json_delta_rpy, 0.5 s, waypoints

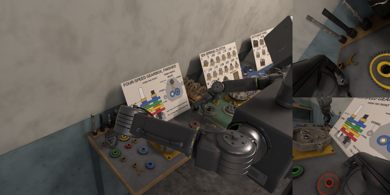R 467 -223 51, -27 33 -90, 77 64 0, 47, tips 13 -2 104, 12 80 105, 6 37 63, -8 34 55, -18 33 50. L 603 256 20, -16 19 -97, -77 -64 0, 7, tips 13 -26 104, 13 -54 106, 5 -36 61, -9 -34 55, -18 -33 50. Base. Camera -58 611 825, 62 -54 -57, -64 -77 3

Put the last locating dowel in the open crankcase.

{"right": {"position": {"x": 0.0, "y": -0.2, "z": -0.1}, "thumb": {"thumb_x": 0.0, "thumb_y": 0.1, "thumb_z": 0.0}, "index": {"index_x": 0.0, "index_y": 0.2, "index_z": -0.1}, "middle": {"middle_x": 0.0, "middle_y": 0.0, "middle_z": -0.8}, "ring": {"ring_x": -0.1, "ring_y": 0.3, "ring_z": -0.4}, "little": {"little_x": 0.2, "little_y": 0.0, "little_z": 0.1}}, "left": {"position": {"x": -0.1, "y": 0.5, "z": -0.5}, "rotation": {"roll": 0.0, "pitch": 0.0, "yaw": -0.9}, "grip": 0.01, "thumb": {"thumb_x": -0.1, "thumb_y": -2.6, "thumb_z": 1.2}, "index": {"index_x": 0.3, "index_y": 5.6, "index_z": 0.1}, "middle": {"middle_x": -0.3, "middle_y": -0.1, "middle_z": 0.6}, "ring": {"ring_x": 0.5, "ring_y": -0.1, "ring_z": 0.9}, "little": {"little_x": 0.0, "little_y": -0.4, "little_z": -0.1}}, "base": {"forward": 0.0, "left": 0.1, "turn_left": 0.0}}
